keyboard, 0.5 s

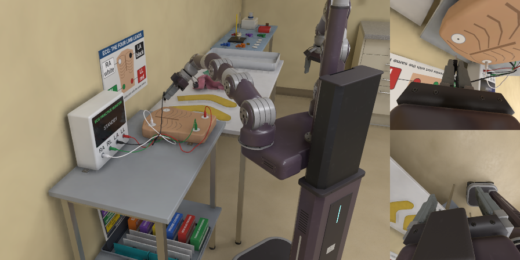R 599 595 1703, 2 99 13, 67 8 -74, 94. L -146 676 1631, -68 71 -16, 27 5 -96, 11. Base. Camera 805, -1 47 88, 100 1 0

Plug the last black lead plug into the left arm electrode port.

L> d3 f22 w4 k2 e3 x6
